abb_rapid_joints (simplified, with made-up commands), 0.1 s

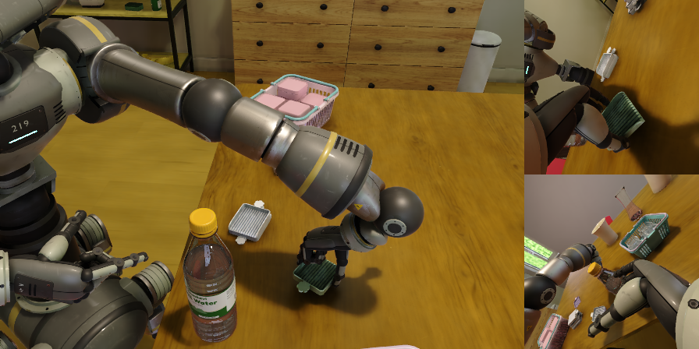R joints 50 35 -11 135 -101 68 -90, 520 -45 240, -22 96 -15, 94 17 -30, 61, tips 13 -11 103, 13 89 104, 5 37 62, -9 34 56, -18 32 50. L joints 121 -6 145 40 39 106 -24, 680 222 39, 0 -26 -97, 100 -1 0, 40, tips 13 -4 105, 13 -76 105, 5 -38 53, -8 -35 48, -18 -35 43. Torso joints 177. Camera 899 -215 626, -49 62 -61, 79 62 0
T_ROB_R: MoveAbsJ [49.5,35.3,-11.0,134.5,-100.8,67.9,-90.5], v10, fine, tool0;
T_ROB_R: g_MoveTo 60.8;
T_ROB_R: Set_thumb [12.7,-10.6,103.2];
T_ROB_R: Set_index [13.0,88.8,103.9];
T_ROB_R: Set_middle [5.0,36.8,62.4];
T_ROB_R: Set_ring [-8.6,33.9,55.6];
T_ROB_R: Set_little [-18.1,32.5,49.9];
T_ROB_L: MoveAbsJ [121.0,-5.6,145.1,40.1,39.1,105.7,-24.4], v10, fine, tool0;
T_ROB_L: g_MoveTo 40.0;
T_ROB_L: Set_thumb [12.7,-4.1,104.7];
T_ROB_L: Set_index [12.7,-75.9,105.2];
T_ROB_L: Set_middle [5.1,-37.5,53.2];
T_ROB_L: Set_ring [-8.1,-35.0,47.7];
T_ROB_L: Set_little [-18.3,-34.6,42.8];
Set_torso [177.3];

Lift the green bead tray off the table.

T_ROB_R: g_MoveTo 60.7;
T_ROB_R: Set_thumb [12.5,-10.3,103.3];
T_ROB_R: Set_index [13.8,89.0,104.3];
T_ROB_R: Set_middle [4.7,36.3,63.1];
T_ROB_R: Set_ring [-8.7,33.9,56.1];
T_ROB_R: Set_little [-17.9,32.5,49.8];
T_ROB_L: MoveAbsJ [123.4,-5.5,145.3,45.8,43.0,103.3,-19.4], v300, fine, tool0;
T_ROB_L: g_MoveTo 24.9;
T_ROB_L: Set_thumb [12.8,-16.8,104.4];
T_ROB_L: Set_index [13.5,-63.8,105.3];
T_ROB_L: Set_middle [5.1,-37.6,53.1];
T_ROB_L: Set_ring [-8.2,-35.1,47.7];
T_ROB_L: Set_little [-18.2,-35.1,42.2];
